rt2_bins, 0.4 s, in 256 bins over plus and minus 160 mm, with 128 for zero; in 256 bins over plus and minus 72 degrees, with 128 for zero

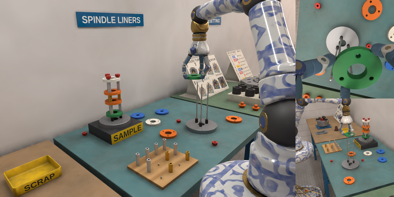R 492 -273 1094, 0 1 -100, 99 -17 0, 70, tips 0 -25 146, 48 26 148, -44 26 148. Base. Camera -69 540 1289, 71 -64 -29, -68 -73 -4

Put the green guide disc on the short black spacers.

0 118 94 137 128 128 140 155 128 128 128 128 128 128 128 128 128 128 128 128
